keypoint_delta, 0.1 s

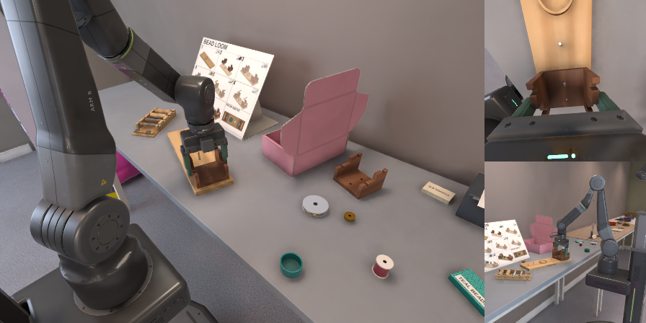R -118 463 608, 0 100 0, 91 0 41, 97. Base. Camera 514, -2 59 80, 100 3 0

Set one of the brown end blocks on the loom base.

R500500500487501494511501505 B500500500
